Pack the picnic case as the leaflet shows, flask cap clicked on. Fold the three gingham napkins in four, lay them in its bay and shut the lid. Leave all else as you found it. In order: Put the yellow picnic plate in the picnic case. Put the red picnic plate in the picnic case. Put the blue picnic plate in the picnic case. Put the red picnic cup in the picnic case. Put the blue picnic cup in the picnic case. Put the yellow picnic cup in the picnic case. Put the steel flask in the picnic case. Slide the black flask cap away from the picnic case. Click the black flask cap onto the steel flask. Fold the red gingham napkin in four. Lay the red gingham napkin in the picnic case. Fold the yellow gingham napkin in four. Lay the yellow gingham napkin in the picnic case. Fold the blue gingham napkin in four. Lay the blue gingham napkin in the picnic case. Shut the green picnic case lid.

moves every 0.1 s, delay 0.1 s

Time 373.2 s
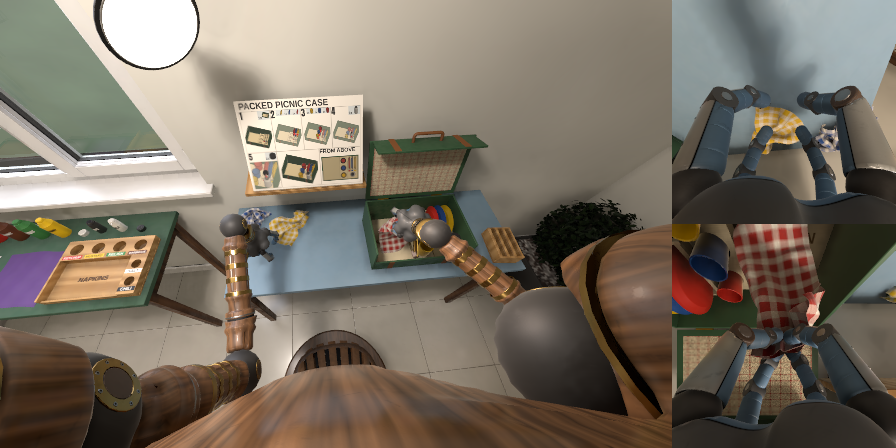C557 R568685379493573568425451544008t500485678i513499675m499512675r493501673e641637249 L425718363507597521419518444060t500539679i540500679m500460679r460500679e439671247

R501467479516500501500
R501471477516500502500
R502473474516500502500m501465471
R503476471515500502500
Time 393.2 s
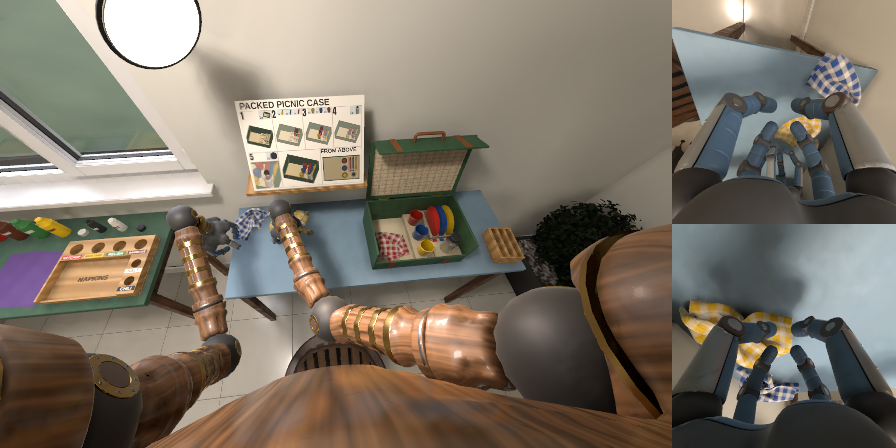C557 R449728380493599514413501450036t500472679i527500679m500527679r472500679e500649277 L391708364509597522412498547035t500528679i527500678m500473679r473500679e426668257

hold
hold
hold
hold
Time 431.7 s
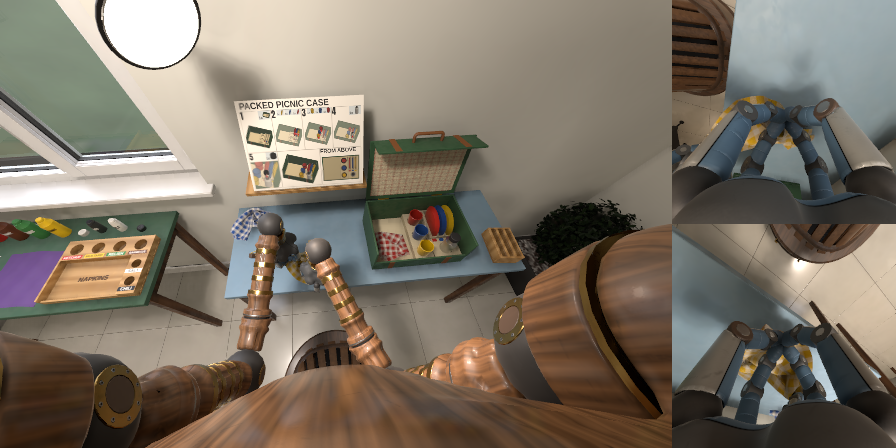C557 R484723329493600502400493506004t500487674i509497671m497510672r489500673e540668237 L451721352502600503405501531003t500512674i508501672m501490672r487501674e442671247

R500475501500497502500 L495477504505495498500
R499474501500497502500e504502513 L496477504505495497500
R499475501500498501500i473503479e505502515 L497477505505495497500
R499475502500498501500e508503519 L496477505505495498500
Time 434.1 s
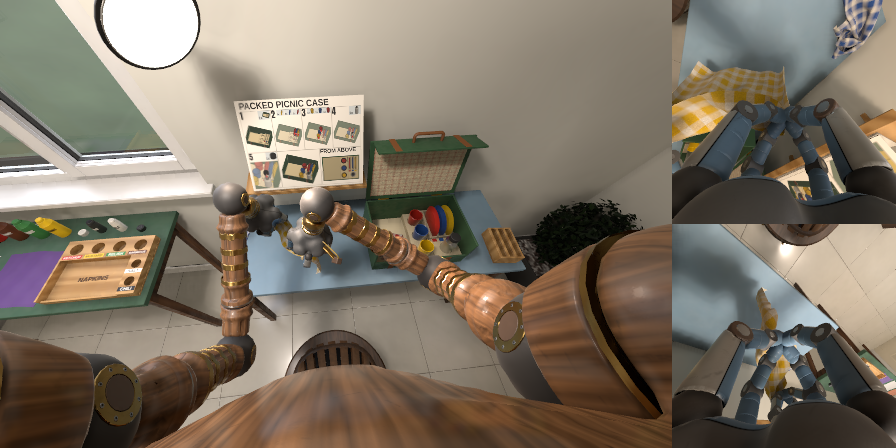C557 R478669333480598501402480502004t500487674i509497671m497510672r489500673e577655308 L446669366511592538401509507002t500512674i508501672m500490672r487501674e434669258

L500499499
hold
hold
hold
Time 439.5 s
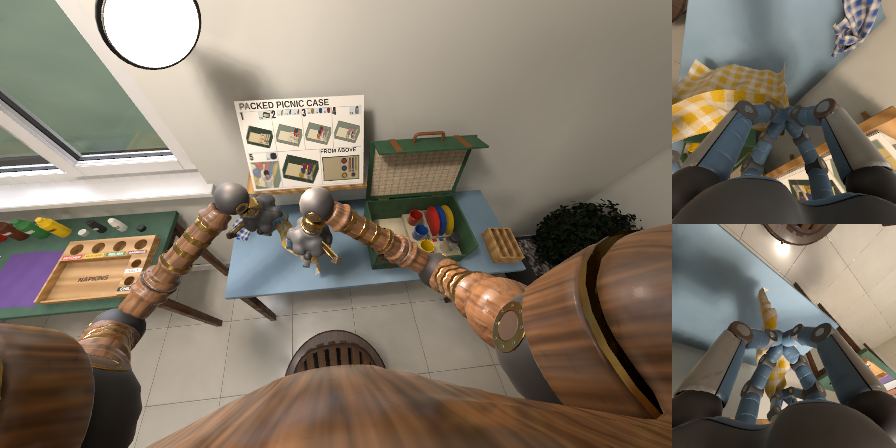C557 R478669332480598501402480504004t500487674i509497671m497510672r489500673e578654309 L447669367511592538401508509002t500512674i508501672m501490672r487501674e373642269

R498499495498506500500e502495508 L506499503500505502500
R497499494498508501500e503493510 L507498504500507503500
R496500494498509501500e503491512 L508499505501508504500
R496500493497510500500e501491512 L509499506502509505500
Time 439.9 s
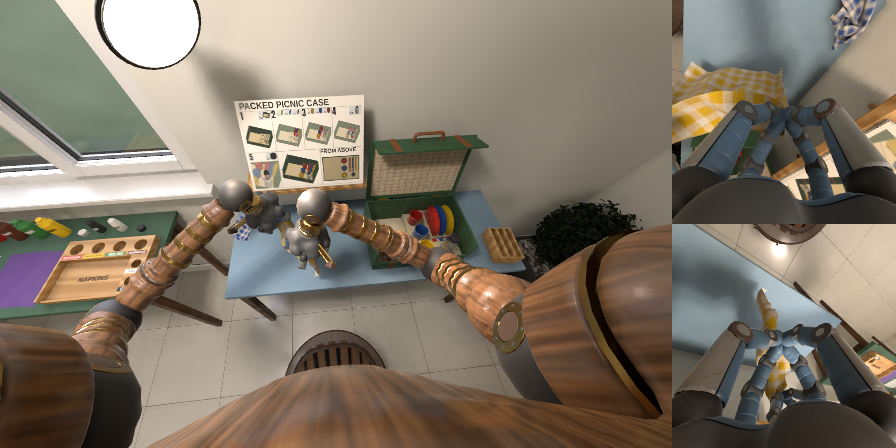C557 R476669331480598501403480515003t500487674i509497671m497510672r488500673e579651313 L448669369511592537402504518002t500512674i508501672m501490672r487501674e371638273

R494500492496511500500e500492511 L509499506502510506500
R494499493497512500500e499492512 L509499506501510506500
R494500494497512500500e499491512 L510500505501510505500m499528478
R493500494497512500500e499490513 L511500504501510505500
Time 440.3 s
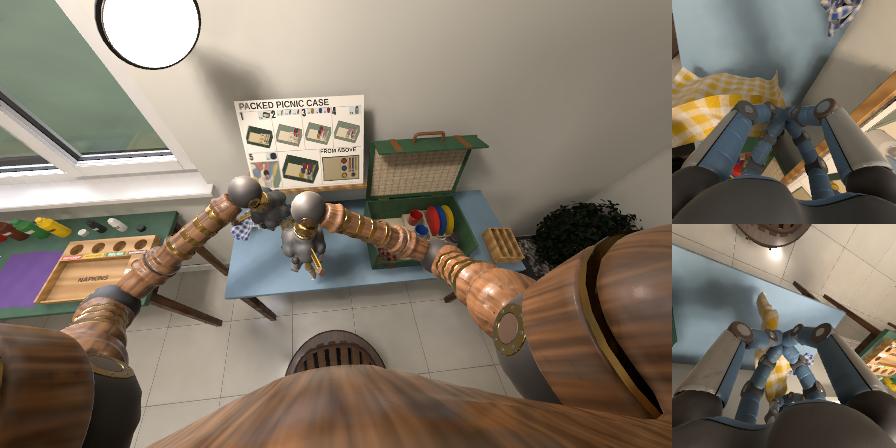C557 R473670328481598500407482533003t500487674i509497671m497510672r488500673e579648318 L452669372508592538406495533003t500512674i508501672m501490672r487501674e370634280

R493500493497512500500e497490513 L511500504501510506500
R493500494497512500500e497490514 L511500504501511506500
R492500495497511500500e497489514 L511500503501511505500t500479485
R494500496498510500500e497487514 L510500503501509505500
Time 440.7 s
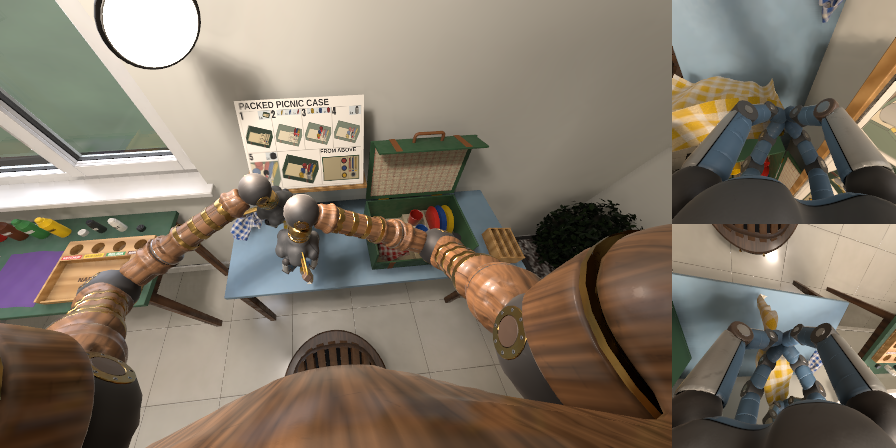C557 R469670325481598499415484551003t500487674i509498671m497510672r488500673e578643324 L457670374506592538413487548003t500512674i508501672m501490672r487501674e370629288

R495501495498508500500e498488513 L509500502501508504500
R496501496498506500500e498491510 L508500501500507503500m499529478
R497500498499505500500e498492508 L506500501500505503500
R498499498499504500500e499492507 L504500500500503502500
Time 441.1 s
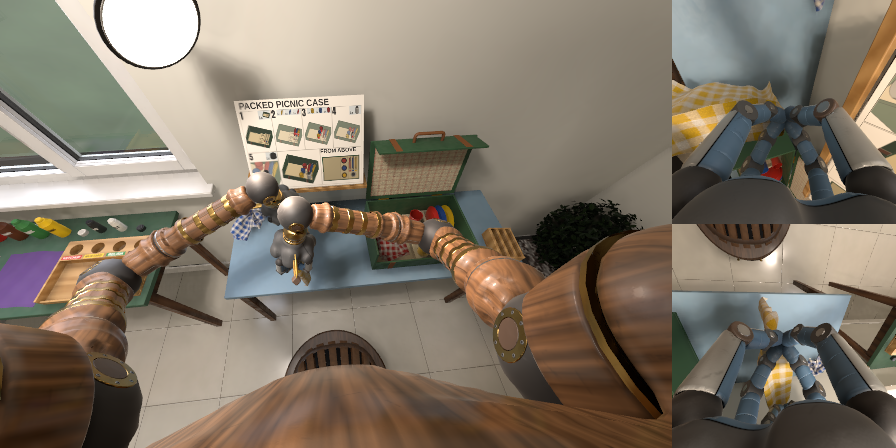C557 R467670324482598498421487560003t500487674i509498671m497510672r488500673e577638329 L460670375505593538420482557003t500512674i508501672m501490672r487501674e370625293

R499499497499503500500e500494506 L503500499500502501500
L502499499
hold
Rt500520486
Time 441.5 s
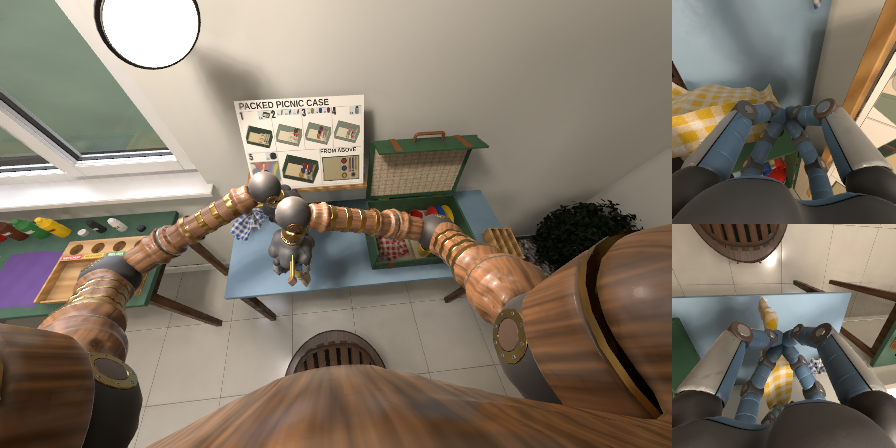C557 R466670324482598498424488564003t500487674i509498671m497510672r488500673e576636332 L461670375505593537422480559003t500512674i508501672m501490672r487501674e371624295

hold
Ri472502479
Rr530500477
Rm503472478
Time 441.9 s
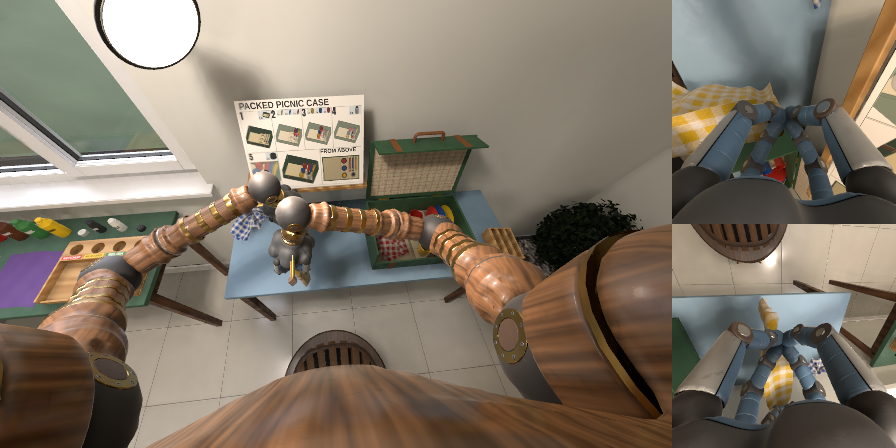C557 R466670324482598498424487563003t500487674i509498672m497510672r488500673e576636332 L461670375505593537422480559003t500512674i508501672m501490672r487501674e371624295

Ri472502478
Rt500521485
hold
R501501499r531501476 L502500499
R502503499e504494504 L503502499
R504505500e508490507 L504505499500500501500
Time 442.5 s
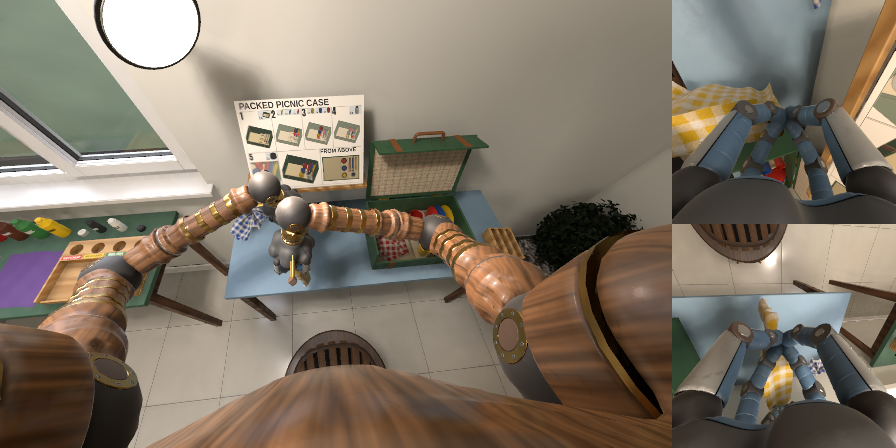C557 R466671324482598498424487563003t500487674i509498672m496510672r488500673e576636332 L461670375505593537422480559003t500512674i508501672m501490672r487501674e371624295

R506507500e510491506 L506508500
R508510500e511495503 L508510500
R510511500e513500498 L509511500499500501500
R511513500e514503494 L511513500
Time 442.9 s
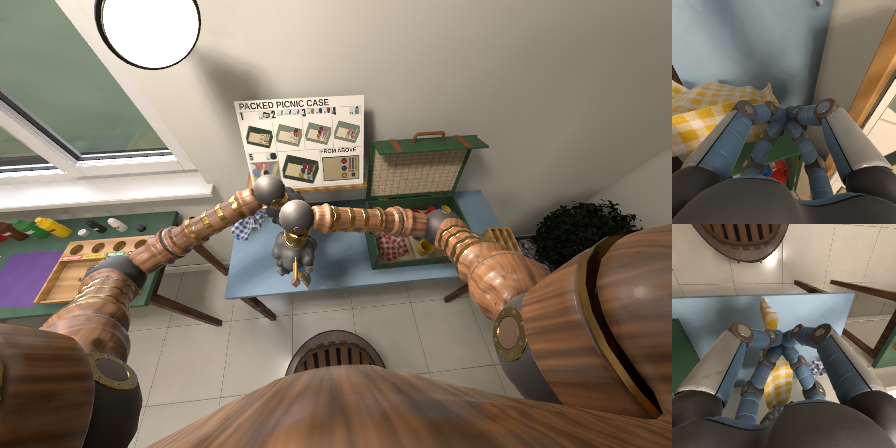C557 R468674324482598498424487563003t500487674i509498672m496510672r488500673e580633334 L463674376504593537422480559003t500512674i508501672m501490672r487501674e373626296

R514515500 L514515500499500501500
R516516500500500499500 L516516500
R517515500500500498500 L518515501
R518514501 L518514501500500500500
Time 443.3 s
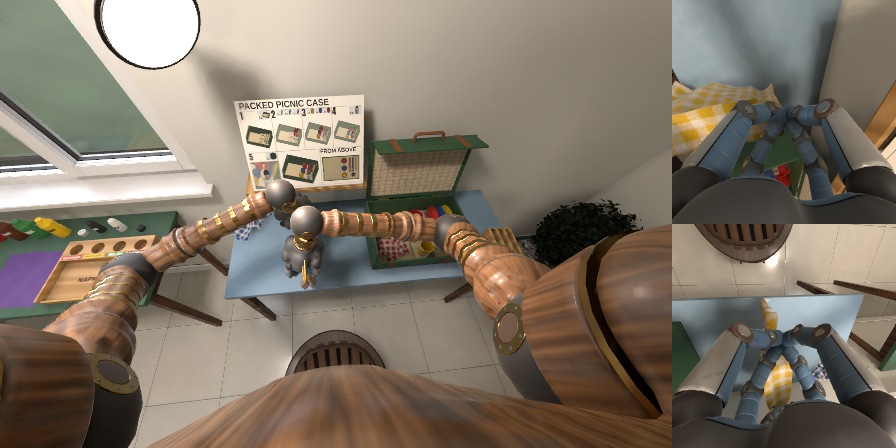C557 R473680324482598498424488563003t500487674i509498672m496510672r488500673e587635330 L467680376503593535422480559003t500512674i508501672m501490672r487501674e378628298

R519513501501500499500 L519513501499500499500
R519513501500500498500 L519512501
R519513501500500498500 L519512501
R519512501500500498500 L519513501500501500500
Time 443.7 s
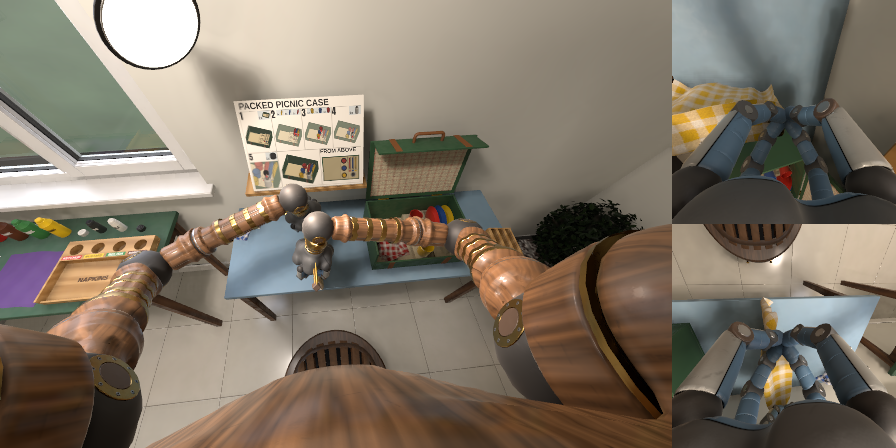C557 R481687325485599498423489563003t500487674i509498672m496510672r488500673e594635327 L476687377503594534422481560003t500512674i508501672m501490672r487501674e384631301

R519512501500500498500 L519512501499501500500
R519513501500500498500 L519512501
R519513500e516495496 L519512501
R519512501501500498500 L519512501499500500500
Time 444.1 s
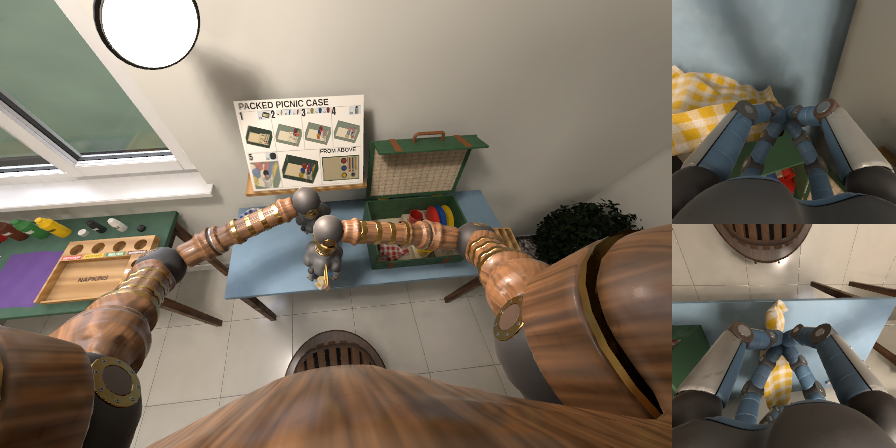C557 R490694326487599498423491563003t500487674i509498672m496510672r488500673e602635323 L485693378503594533422482560003t500512674i508501672m501490672r487501674e391633305

R519512501501500498500 L519512501
R519512501500500497500 L519512501499500500500m499529477
R519512501500500497500 L519511501499500499500
R519512501500500497500 L519511501499500499500
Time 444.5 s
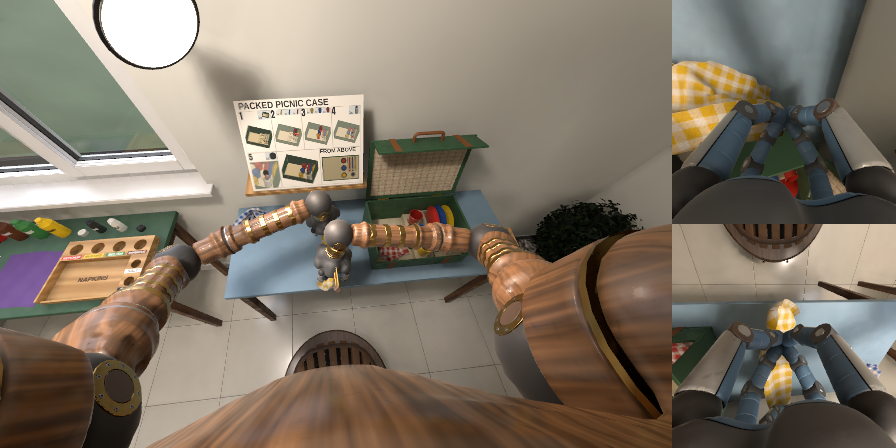C557 R498699327491600499423493563003t500487674i509498672m496510672r488500673e609633321 L493699379503595531422483561003t500512674i508501672m501490672r487501674e399635308

R519512501500500497500e512498492 L519512501499500500500
R519511501500501497500e512503487 L520512501499500500500
R519512500 L520511501499500499500
R518511501501500497500 L518510500499500499500
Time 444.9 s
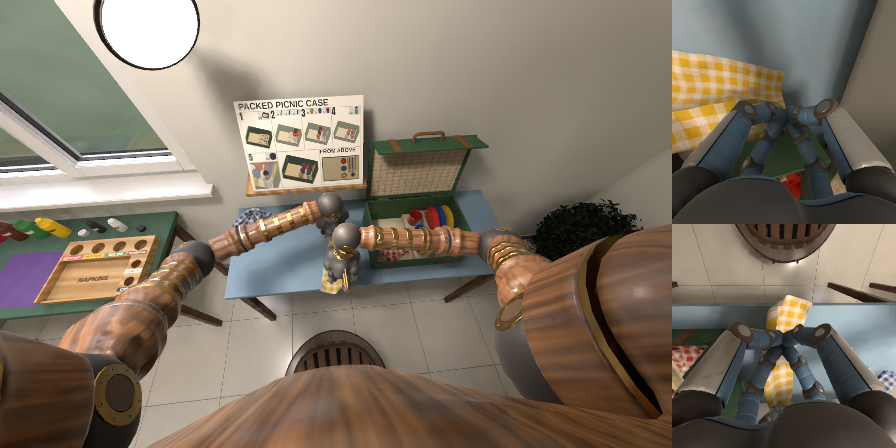C557 R507705328494600499423496563003t500487674i509498672m496510672r488500673e614633317 L502705380503596529422484561003t500512674i508501672m501490672r487501674e407636311

R516509501 L516509501499501500500
R513508501500500498500 L513508501499501500500
R511507500500500498500 L510506500
R508505500 L508505499500500499500
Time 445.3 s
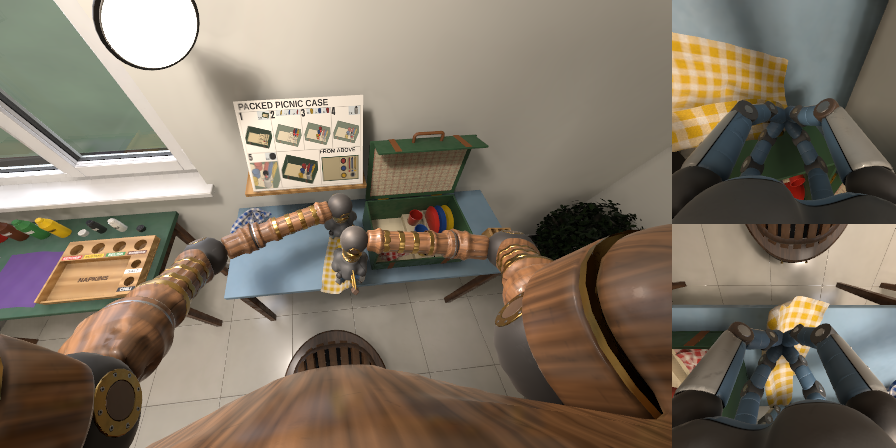C557 R515710329498600500423498563003t500487674i509498672m496510672r488500673e619631314 L509710381503596527423486562003t500512674i508501672m501490672r487501674e414637314

R506503500501500499500 L506503500
R504502499 L504501499
R501501499500500499500 L501500499
hold
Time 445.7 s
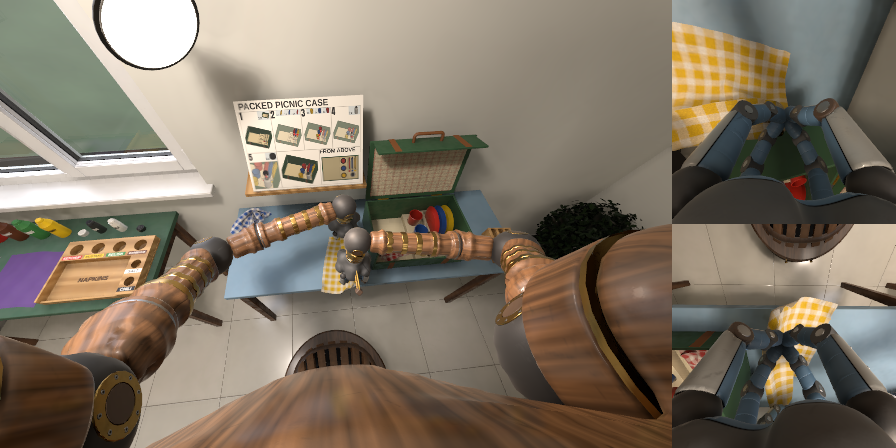C557 R518712329499600500423499563003t500487674i509498672m496510672r488500673e621630314 L513712381504596527422486562003t500512674i508501672m501490672r487501674e417637314

hold
L498499499499500500500
hold
hold
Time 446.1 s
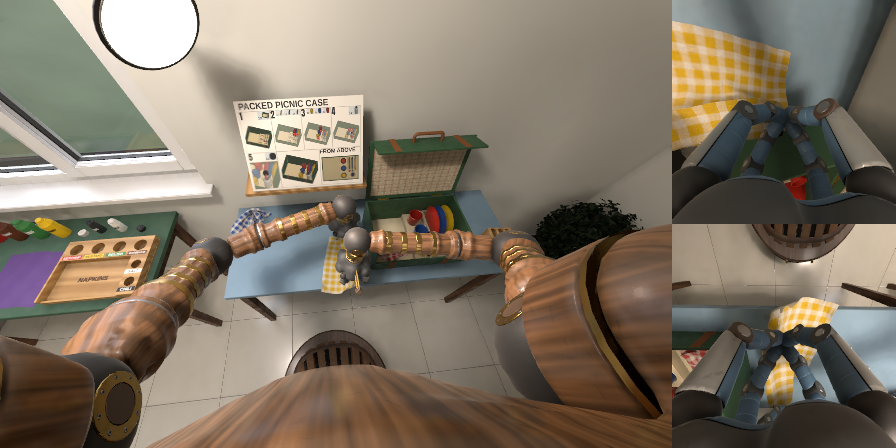C557 R518712329499600500422500563003t500487674i509498672m496510672r488500673e620630314 L513712381504596526422487562003t500512674i508501672m501490672r487501674e417637314

hold
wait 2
R498499498 L498499499
hold
R498499499
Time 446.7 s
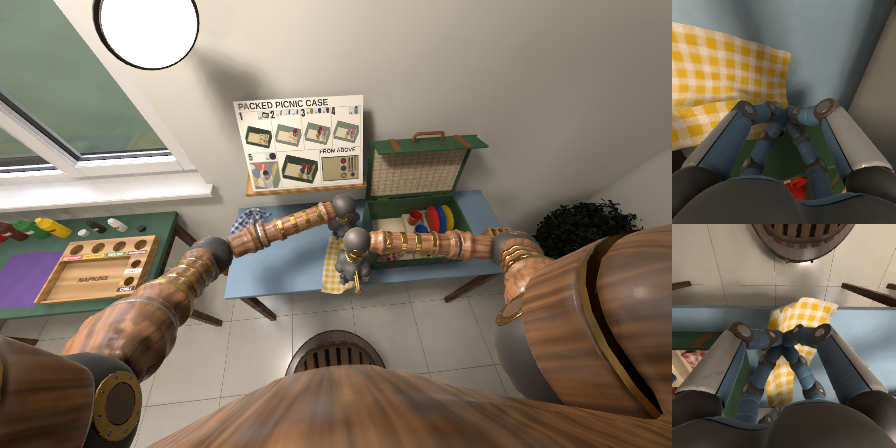C557 R518712329499600500423500563003t500487674i509498672m496510672r488500673e620630314 L512712381504597526422487562003t500512674i508501672m501490672r487501674e417637314

L499499498
hold
hold
R501500498 L499499499500499500500
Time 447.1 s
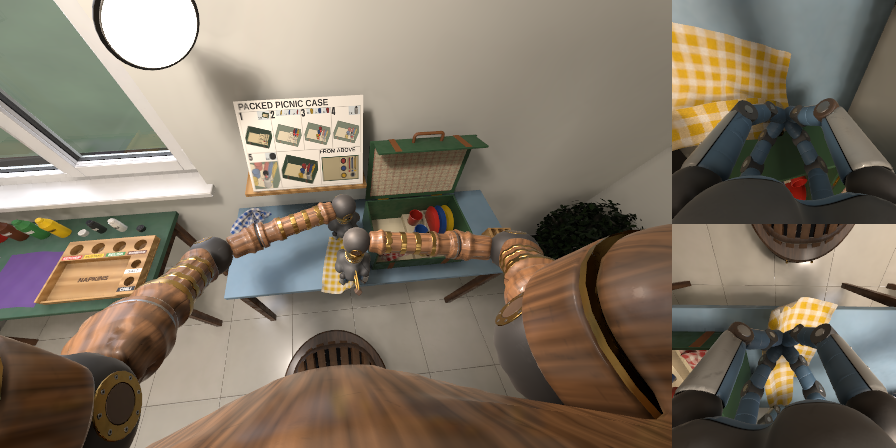C557 R517712329499600500423500563003t500487674i509498672m496510672r488500673e620630314 L512712381504597526422487562003t500512674i508501672m501490672r487501674e417637314

R503500498500498500500 L499499498500498499500
R505499498500497500500 L500499497500497499500
R507499498500497500500 L500499496500497499500
R509499497500496500500 L500500495499496499500
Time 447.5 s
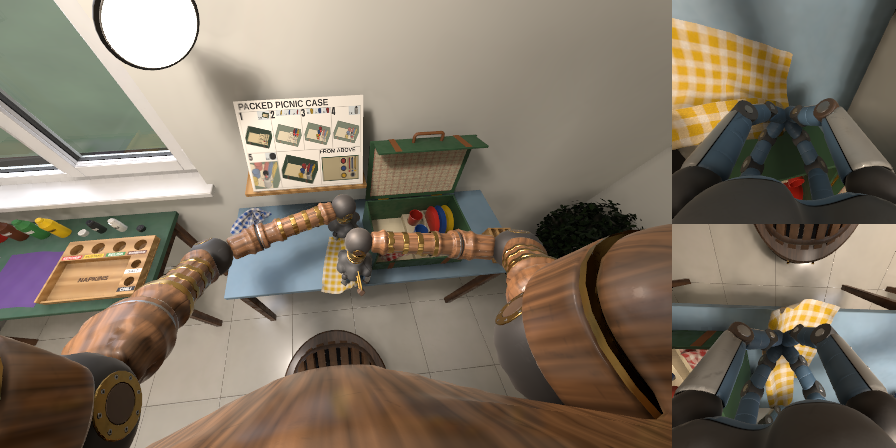C557 R519712328499600500421500561003t500487674i509498672m496510672r488500673e621629314 L512712380504597526420488559003t500512674i508501672m501490672r487501674e417637314

R511499496500495500500 L500500495499495499500
R512499496500494500500 L500499495499495499500
R512499497500494500500 L500499495499495498500
R512499497500494500500 L500499496499494498500
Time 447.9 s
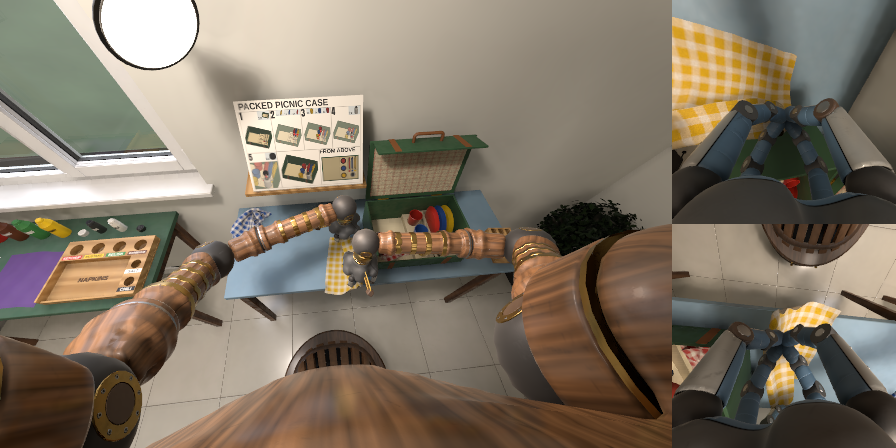C557 R525712327499600500416499554003t500487674i509498672m497510672r488500673e626626313 L512712378504597524416490553003t500512674i508501672m501490672r487501674e418639312

R511500497500494500500 L499499496499494499500
R511500497500495500500 L500499495499495499500
R511499497500495500500 L500499494500495498500
R510499497500495499500 L500499495500495499500r532499475
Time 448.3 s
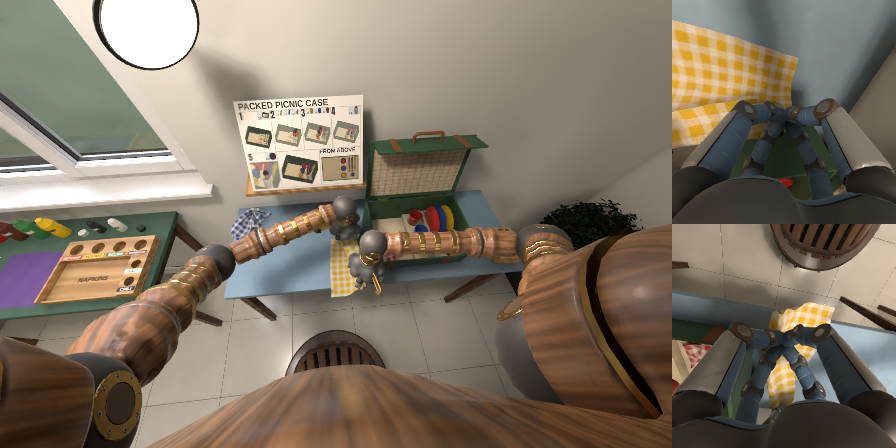C557 R530712326499600500412499547003t500487674i509498672m497510672r488500673e631621313 L513712377504597523411493546002t500512674i508501672m501490672r487501674e418641311

R508499497500496499500 L499499496499496499500
R505499498500497500500
R503499498 L499500498500498499500
R502500498
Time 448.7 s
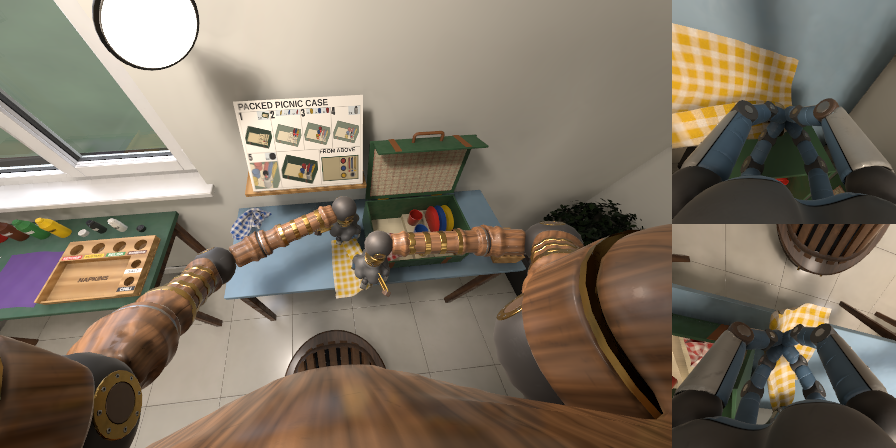C557 R533712326499600500409499542003t500487674i509498672m497510672r488500673e634618313 L513712376505597523409495541002t500512674i508501672m501490672r487501674e418642309

hold
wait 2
R499499499
R499499499500499500500
hold
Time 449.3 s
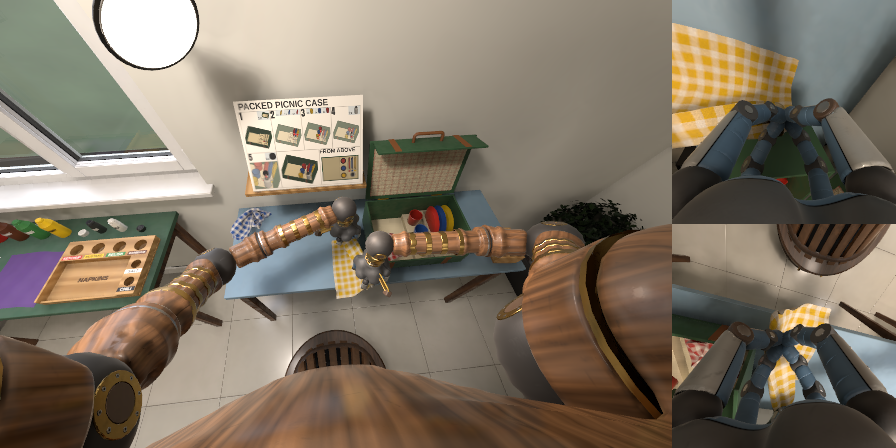C557 R534712326499600500409499542003t500487674i509498672m497510672r488500673e634617312 L513712375505597523409495540002t500512674i508501672m501490672r487501674e418643309

hold
R499501499500501500500 L500500499
R499502499 L500502499500501500500
R499504498500501500500 L500504499499501501500
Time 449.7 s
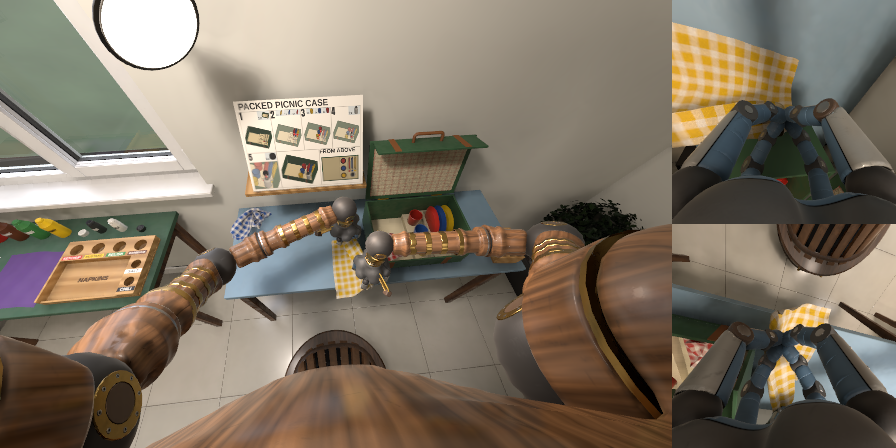C557 R534712326499600500409499542003t500487674i509498672m497510672r488500673e634617312 L513712376505597523409495541002t500512674i508501672m501490672r487501674e418643309

R498506498 L500506500499501501500
R497508498500501500500 L501507500500501501500
R496509498500502500500 L500508500500502501500
R495509498500503500500 L500509500499503501500
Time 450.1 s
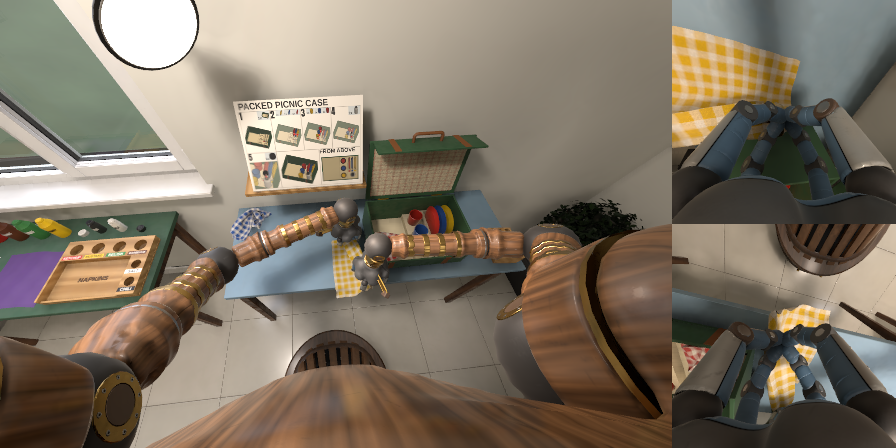C557 R533716325499600500410499543003t500487674i509498672m497510672r488500673e633619312 L513716376503598522410494542002t500512674i508501672m501490672r487501674e420642309

R493510498500504500500 L500510501498504501500
R491510498501505500500 L499510501498504501500
R489509497501505500500 L499509501499504501500e503495507
R488508497500505500500 L498508501499505501500
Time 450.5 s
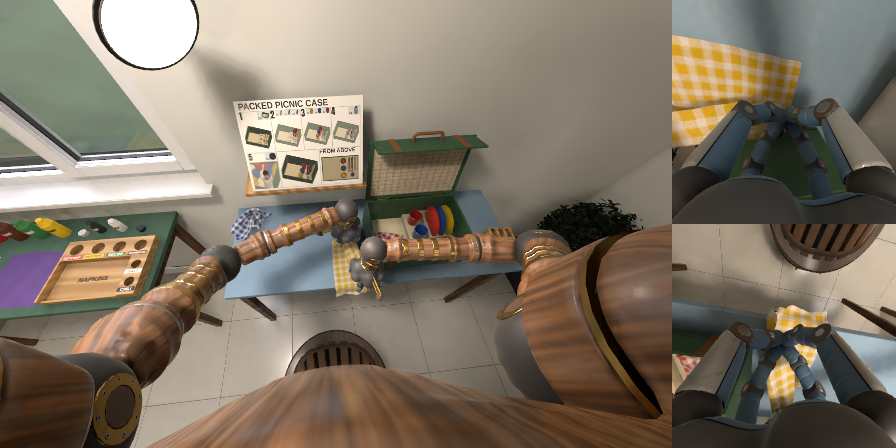C557 R530720325499600500412499548003t500487674i509498672m497510672r488500673e631623310 L514720377503598519412493547002t500512674i508501672m501490672r487501674e422642311

R488508498500505500500 L497507501498505501500
R488509498500505499500 L497508500498505501500
R487509497500505500500 L497508500498505501500
R487508498501504500500 L496509500498504501500
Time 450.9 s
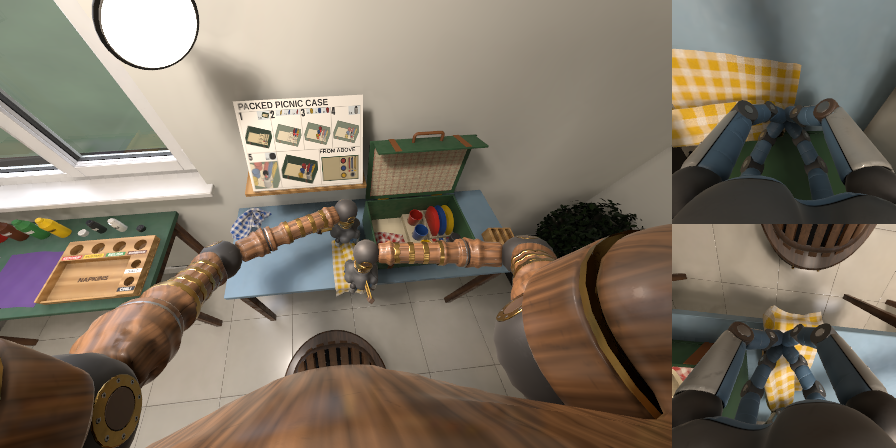C557 R525724324499600499417500555003t500487674i509498672m497510672r488500673e626629310 L513724377502599516417493555003t500512674i508501672m501490672r487501674e423640313

R487508498501503500500 L496508499498504501500
R488509498500503500500 L495508499498504501500
R487509497500504500500 L494508499498503501500
R487509497501504500500 L494509499497503501500
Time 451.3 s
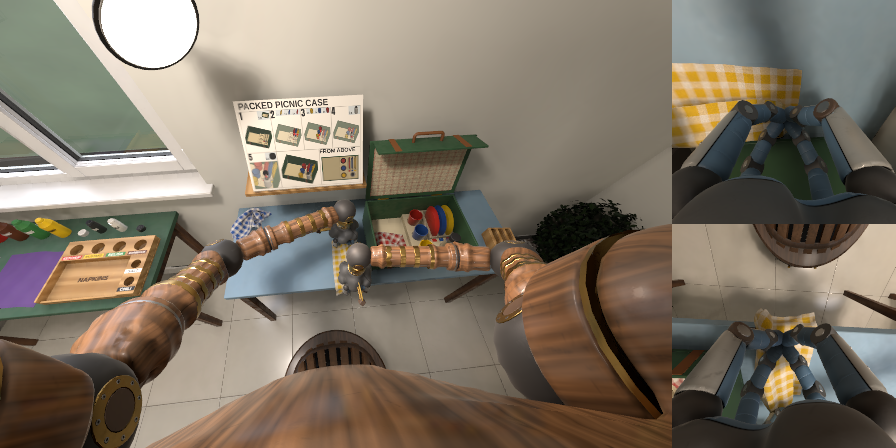C557 R520729324499600500420500560003t500487674i509498672m497510672r488500673e621634309 L511728377501599512420494560003t500512674i508501672m501490672r487501674e423639314

R488510498501503500500 L495510499497503500500
R489510498500502500500 L494510500498502500500
R490511498500502500500 L493510499498502501500
R491510498 L493510499498501501500
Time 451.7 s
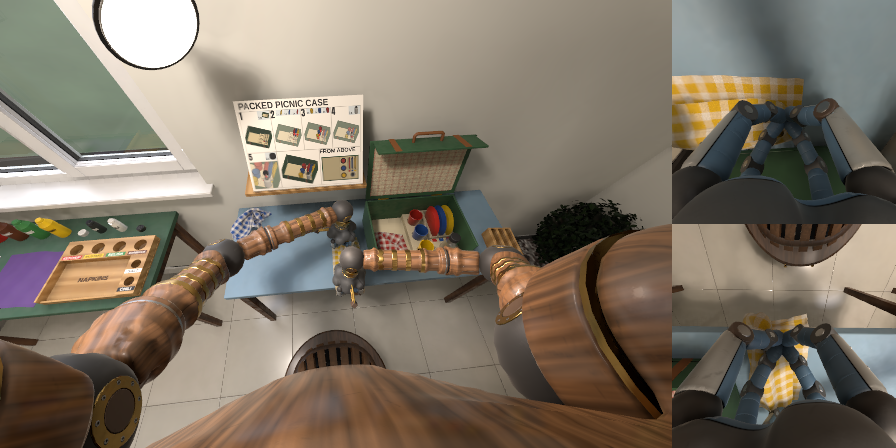C557 R515733323500600500423500563003t500487674i509498672m496510672r488500673e615639308 L509733377501600508423495563003t500512674i508501672m501490672r487501674e424639314

R492509498 L494509499
R493508498 L494508499499501501500
R495507498 L495506498
R496504499 L497504499499500500500
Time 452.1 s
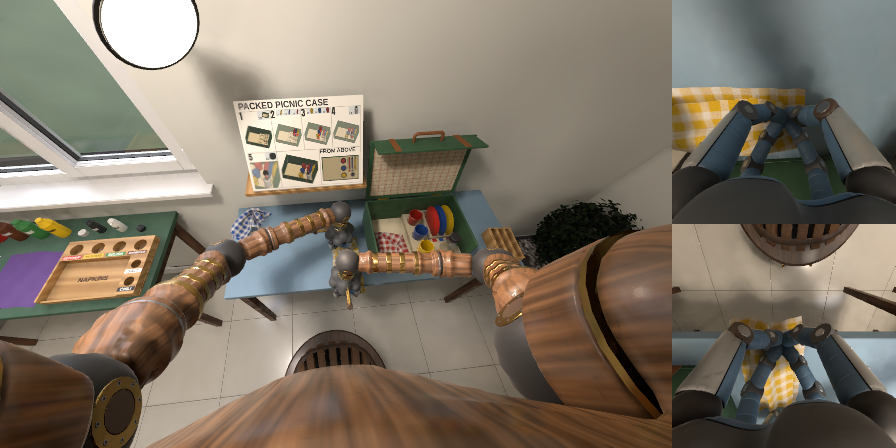C557 R512738323500600500423500564003t500487674i509498672m496510672r488500673e612642307 L507738377499600506424496564003t500512674i508501672m501490672r487501674e426640314

R497502499 L498503499
R498501499
R499500499500501500500 L499500498
hold
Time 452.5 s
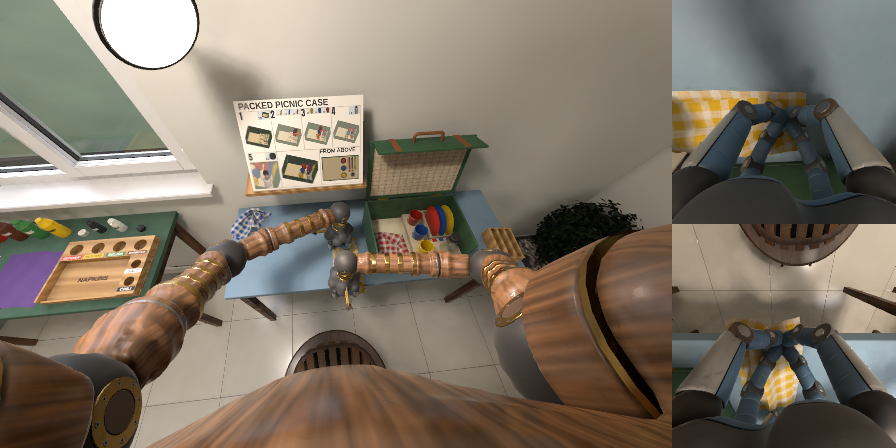C557 R511739323499600500423500564003t500487674i509498672m496510672r488500673e610643307 L506739377499600505423496564003t500512674i508501672m501490672r487501674e426640314

R500500499
hold
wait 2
R498500498 L498500499
R497500498 L497500499
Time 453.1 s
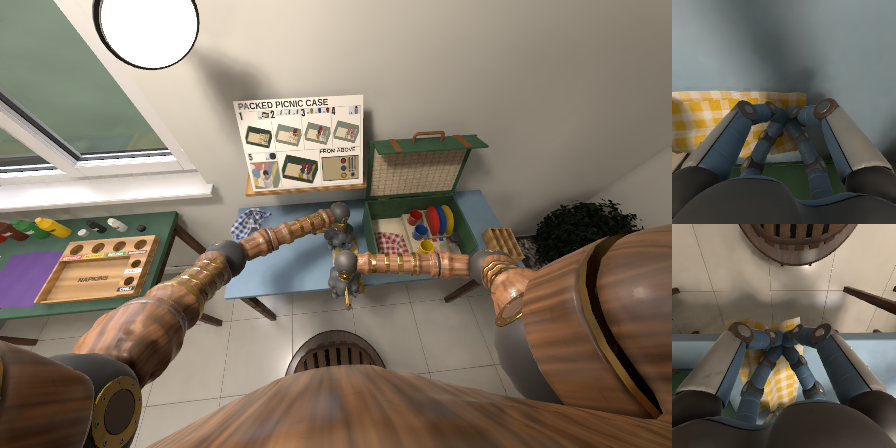C557 R511739323499600500424500565003t500487674i509498672m496510672r488500673e610643307 L506739377499600505423496564003t500512674i508501672m501490672r487501674e426640313

R497501498 L496501499
R497501498 L496501499
hold
Rt500520486i473502479m504473479r530500477 Lt500480486i474499480m499527479r530499477
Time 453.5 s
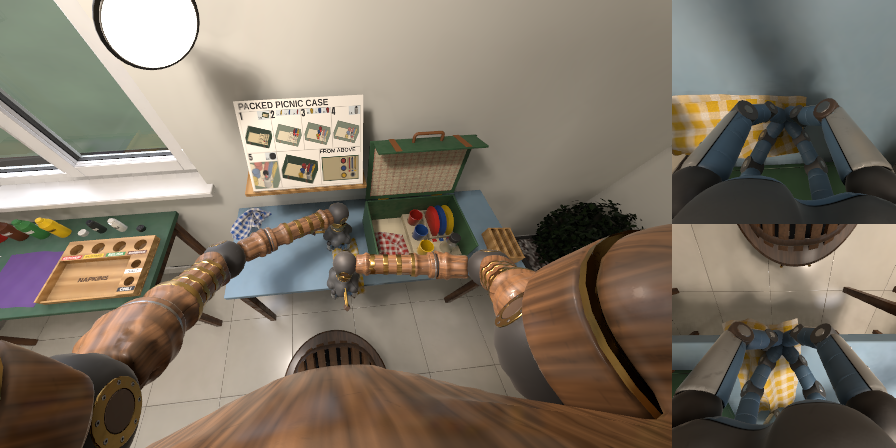C557 R510740323499600500424500565003t500487674i509498672m496510672r488500673e610643307 L505740377499600505423496564003t500512674i508501672m501490672r487501674e425640313

Rt500518487i475502481m504474481r528500479 Lt500482488i477499483m499525482r528499480
Rt500518488i476502482m504475482r527500480 Lt500484489i479499484m499523483r526499481
Rt500512492i483502489m504483489r519500487 Lt500489493i486499491m499516490r519500488
Rt500499500i501502500m503500500r502501499 Lt500501500i502499501m499500500r503500498
Rt500488504i515502506m503514506r488501505 Lt500512504i516499506m499486506r489500504
Rt500487504i517503506m504516506r486501505 Lt500513504i519499507m499484506r487500504
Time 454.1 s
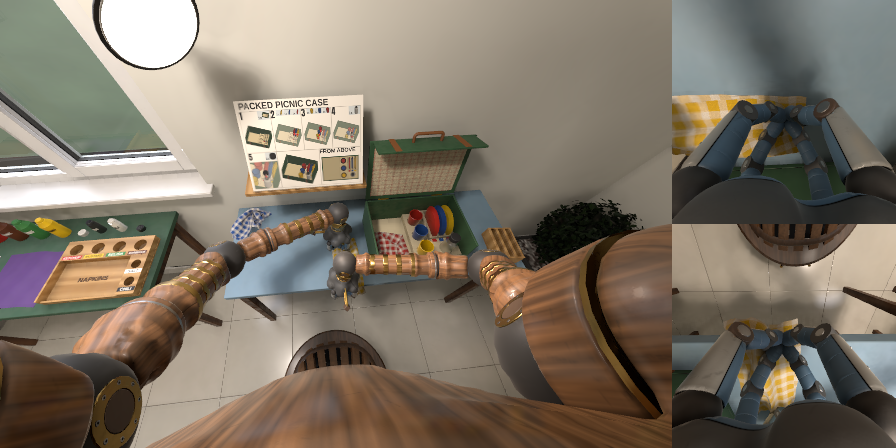C557 R510740323499600500424500565005t500487675i510498673m497511673r487499674e609643307 L505740377499600505423496564004t500513675i509501672m501489673r487500675e425640313

Rt500489504i515502506m502515506r486500505 Lt500511503i514499505m500486505r487500505
Rt500496501i507500502m501507502r494500502 Lt500504501m500494502r494500502
Ri501500501m500501501
Rt500501500m500499500
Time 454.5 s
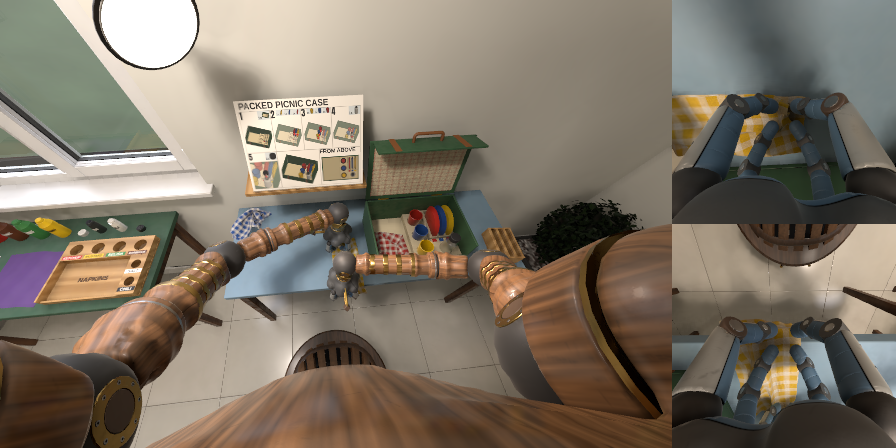C557 R510740323499600500424500565034t500473679i527500679m500527679r474500679e609643307 L505740377499600505423496564033t500526679i525500679m500474679r474500679e425640313

Ri499500500
hold
hold
hold
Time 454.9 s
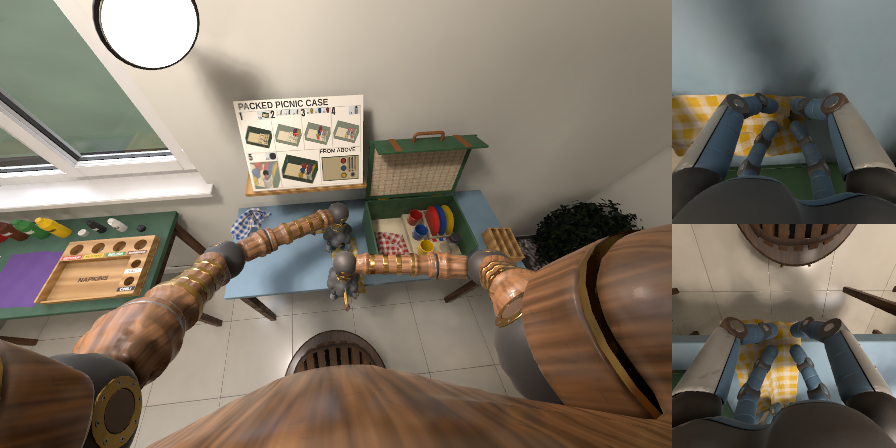C557 R510740323499600500424500565032t500474679i526500679m500526679r474500679e609643307 L505740377499600505423496564033t500526679i526500679m500474679r474500679e425640313

hold
hold
hold
hold
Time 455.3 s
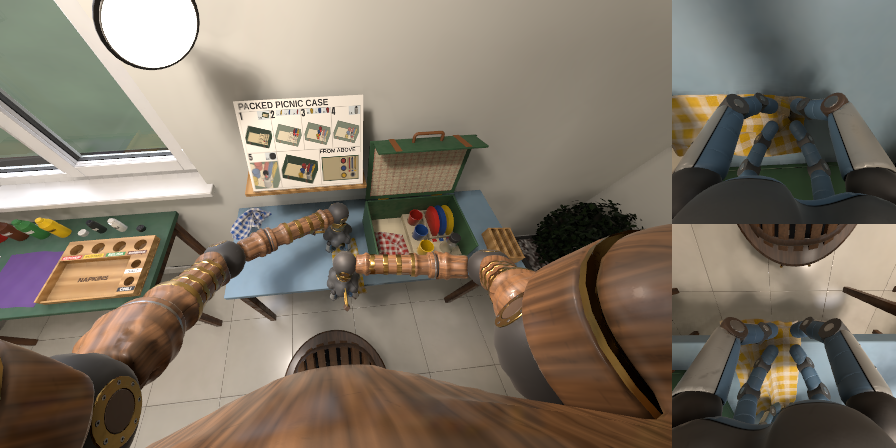C557 R510740323499600500424500565032t500474679i526500679m500526679r474500679e609643307 L505740377499600505423496564033t500526679i526500679m500474679r474500679e425640313

R499497499t500499500i501500500m500501500r499500500 L499496499
R499494499 L498492499501500499500
R499491499500499500500 L498487498502499499500
R499489498 L497485497503499499500t500501500i502500500m500498500r498500500
R499486497 L495482496503499498500
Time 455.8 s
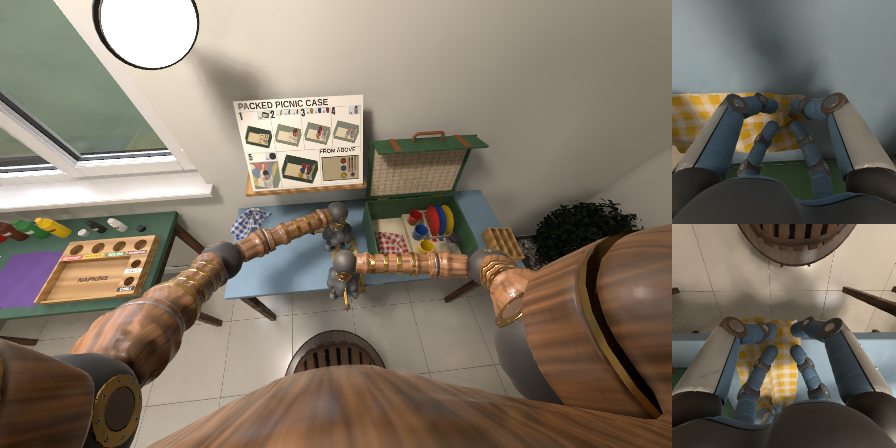C557 R510738323499600500423500564034t500474679i527500679m500527679r473500679e610643307 L504737377500600506423496564033t500526679i526500679m500474679r474500679e423640312

R500484497501500500500t500497500i502500500m500502500r498500500 L492480495503498498500e481500494
R501484496502499500500t500492500i508500500m500508500r492500500 L488482493504497498500t500501500e479501491
R503484495503499500500 L485484491503496498500
R504484494503500500500 L483486490503495498500
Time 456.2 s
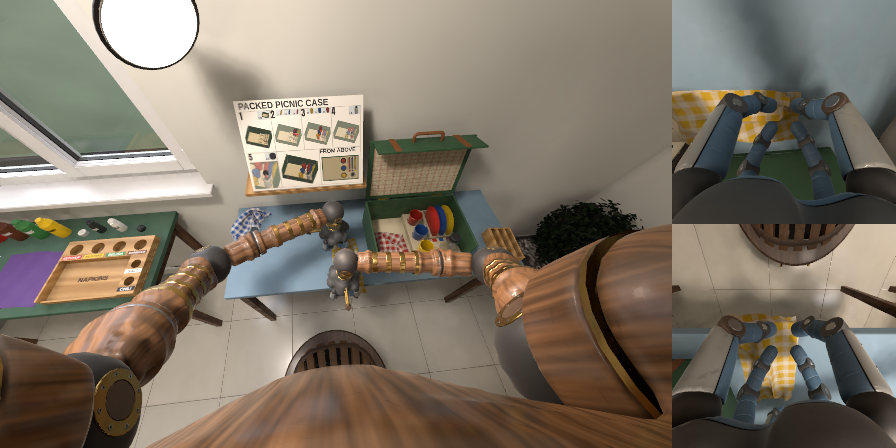C557 R510731322499600501423498563039t500470679i529500679m500529679r471500679e612641308 L501729375503599512421495561036t500527679i527500679m500472679r472500679e414641309

R505485493504500500500 L481486490503494498500
R506486492505500500500 L482487489503495498500
R507486492505500500500 L483487490502495498500
R506488493504500500500 L484489492502495499500
